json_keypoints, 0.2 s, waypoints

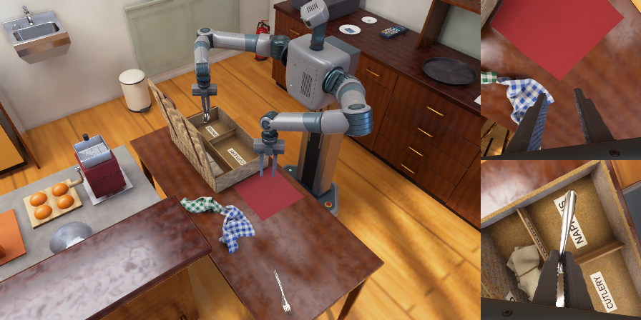R 525 -302 201, 0 0 -100, -82 57 0, 9. L 568 289 244, 13 16 -98, -76 65 0, 41. Base. Camera 1259 1087 1403, -40 -58 -71, -82 58 -1
{"right": {"points": [525.8, -301.9, 321.4, 537.3, -310.3, 201.4, 513.7, -293.8, 201.4]}, "left": {"points": [552.0, 269.7, 361.1, 544.9, 308.5, 243.7, 591.4, 268.8, 243.8]}, "base": [0.0, 0.0, 0.000]}

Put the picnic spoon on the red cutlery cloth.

{"right": {"points": [526.0, -303.3, 320.9, 536.3, -310.8, 200.9, 515.0, -296.0, 200.9]}, "left": {"points": [552.1, 268.3, 361.1, 545.0, 307.2, 243.7, 591.5, 267.5, 243.7]}, "base": [0.0, 3.9, 0.000]}
